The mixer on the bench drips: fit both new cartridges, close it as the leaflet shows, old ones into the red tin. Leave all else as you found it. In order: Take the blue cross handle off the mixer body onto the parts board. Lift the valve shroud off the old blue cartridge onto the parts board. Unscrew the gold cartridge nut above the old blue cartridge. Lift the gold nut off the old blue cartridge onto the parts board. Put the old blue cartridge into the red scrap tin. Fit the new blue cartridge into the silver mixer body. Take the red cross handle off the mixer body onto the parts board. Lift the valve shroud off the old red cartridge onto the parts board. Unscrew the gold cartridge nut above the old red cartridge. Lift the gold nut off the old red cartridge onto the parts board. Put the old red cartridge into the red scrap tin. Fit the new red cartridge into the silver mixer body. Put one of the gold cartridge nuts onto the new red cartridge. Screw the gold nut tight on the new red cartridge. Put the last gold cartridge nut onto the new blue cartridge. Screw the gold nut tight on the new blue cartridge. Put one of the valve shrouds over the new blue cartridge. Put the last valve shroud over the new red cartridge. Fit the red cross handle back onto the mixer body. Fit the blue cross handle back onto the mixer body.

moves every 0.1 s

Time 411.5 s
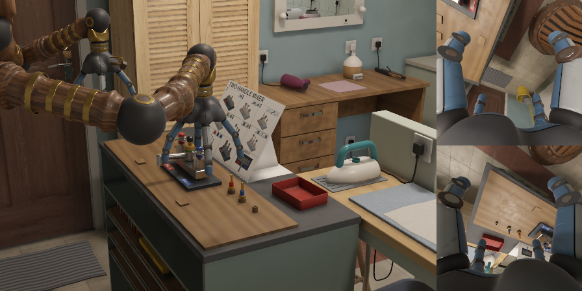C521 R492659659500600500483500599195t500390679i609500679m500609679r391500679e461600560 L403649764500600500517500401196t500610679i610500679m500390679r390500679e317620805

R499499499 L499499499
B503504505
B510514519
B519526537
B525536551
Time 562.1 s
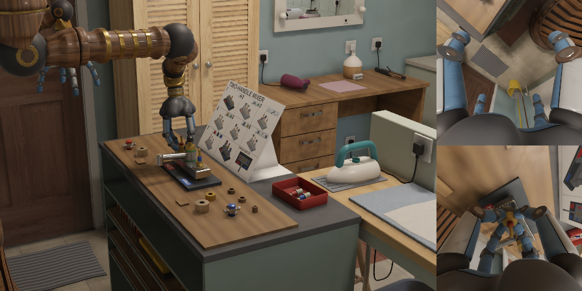C521 R469693775509598483568482429032t500476678i526501679m501528681r474502679e472583691 L360649820500600500543500410196t500610679i610500679m500390679r390500679e265621818

R499497499499493501500t500494501m499505499
R499496499498485502500m499502499r497499500e496500507
R499496499496475504500i502499501e495500507
R499496499495465506500e495501507
R500498499496459507500m500499499e497501505
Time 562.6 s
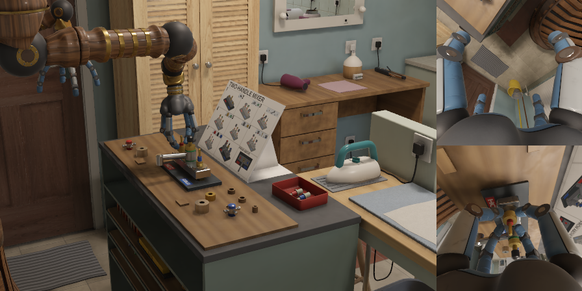C521 R469692775509598481591484461042t500470678i531500679m500532679r470501679e471582692 L360649820500600500543500410196t500610679i610500679m500390679r390500679e265620818

R500499499496457508500
R499499498495456508500
R500499498496456509500t500499500e499503501
R500499498496456509500
R500498499495456508500e497502503
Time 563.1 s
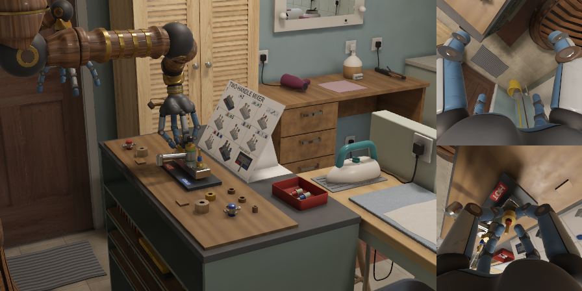C521 R469692775510598481590500544042t500469679i531500679m500531679r470501679e472583691 L360649820500600500543500410196t500610679i610500679m500390679r390500679e265621819

R499499499495456508500
R500499499496457509500e498503503
R500500498496457509500
R500499498496456508500e499503501
R499499498496456508500
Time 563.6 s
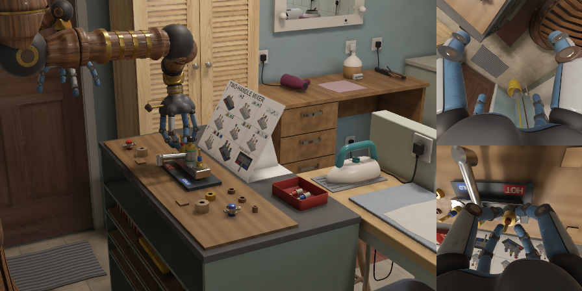C521 R469692775510598481524516596042t500469679i531500679m500531679r470501679e472584691 L360649820500600500543500410196t500610679i610500679m500390679r390500679e265621819

R499499499495456508500e497503503
R499499499495456509500
R499499499496456509500e498502503
R500500498496456509500
R499499498496456508500e498503504
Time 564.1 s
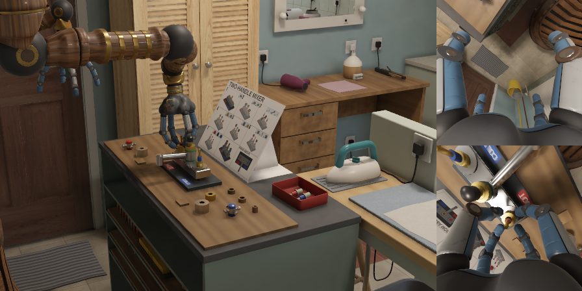C521 R469692775509598481441521578042t500469679i531500679m500531679r470501679e472584691 L360649820500600500543500410196t500610679i610500679m500390679r390500679e265620818

R499499498496456508500
R499499499496456508500e498501503
R500499499495456508500
R499499499495456508500e497502503
R499499498496457509500
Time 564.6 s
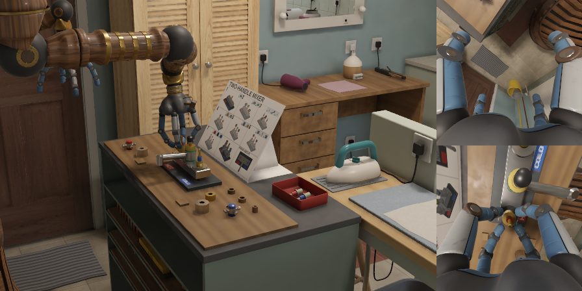C521 R469692775510598481401511503042t500469679i531500679m500531679r470501679e472585691 L360649820500600500543500410196t500610679i610500679m500390679r390500679e265621818

R500499498496457509500e498501503
R500500498496456508500
R499500499496456508500
R500503498497458508500e500504499
R501503498498462508500t500501500i498500500m500499500r502499500
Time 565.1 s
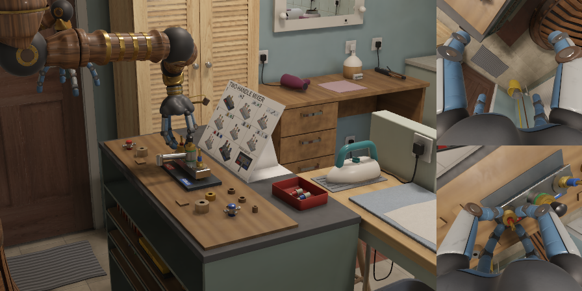C521 R469693775510598481432493427042t500469679i531500679m500531679r470501679e472586691 L360649820500600500543500410196t500610679i610500679m500390679r390500679e265621818

R500503497499471506500t500504500i494500500m500496500r505499500
R499502498500481504500r505500500e500503500
R499501499500490502500t500504500i494500499m500495500r506500499
Rt500504500i498500499m500495500r506500499
Rt500504500i499500499m500495500r505500500
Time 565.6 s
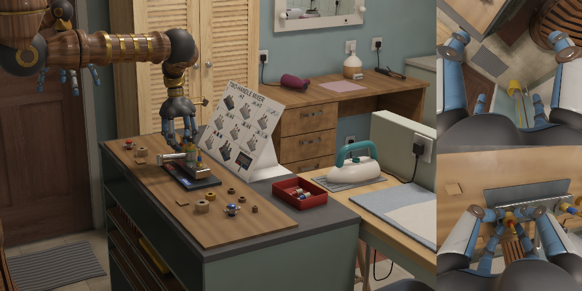C521 R469694775509598483460488409033t500474679i527500679m500526679r475500679e473586689 L360649820500600500543500410196t500610679i610500679m500390679r390500679e265621818

Rt500504500m500501500r499500500
Rt500502498i493500497m500495497r504500497
R500499498501506499500t500505497i487500495m500490495r509500495
R499499498501513498500t500506496i486500494m500488494r511500495
R499498498502524496500e498501503
